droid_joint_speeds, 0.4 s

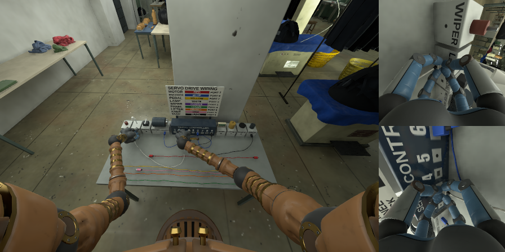R joints 17 30 -77 74 -16 -57 -61, 789 49 54, 76 2 -65, -44 75 -49, 7, tips 0 -11 172, 16 -6 175, -5 16 175, -9 1 172. L joints 39 16 -16 73 34 -47 -172, 806 482 55, 76 -7 -65, 49 72 50, 8, tips 0 11 173, 16 5 175, -4 -16 175, -9 -1 172. Torso joints 533. Base. Head 0 50. Camera 112 2 973, 64 0 -77, 0 -100 0

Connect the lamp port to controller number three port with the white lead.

[-0.01, -0.07, -0.02, -0.09, -0.42, 0.15, 0.31, 1.00, 0.000, 0.000, 0.000, 0.000, 0.000, 0.000, 0.000, 0.000, 0.000, 0.000, 0.000, 0.000, 0.81, 0.09, -1.15, -0.09, 0.49, 0.48, 0.01, 1.00, 0.000, 0.000, 0.000, 0.000, 0.000, 0.000, 0.000, 0.000, 0.000, 0.000, 0.000, 0.000, -0.002, 0.000, 0.000, 0.000, 0.00, 0.00]
